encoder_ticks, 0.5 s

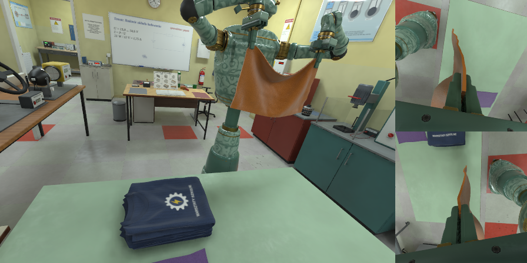R joints 110 47 -76 119 -122 132 107, 359 -188 1507, 18 0 -98, -97 -18 -18, 3. L joints 95 54 -67 123 -123 128 115, 357 208 1467, 13 -12 -98, 99 0 13, 3. Torso joints 649. Base. Camera 1136 -639 1459, -86 29 -41, 26 96 13
3294,2579,1186,3404,656,3551,3260,3,3134,2662,1288,3447,650,3505,3357,3,649,0,0,2048

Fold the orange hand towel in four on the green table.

3261,2624,1202,3440,640,3555,3369,0,3228,2629,1232,3441,605,3587,3340,0,649,0,0,2048
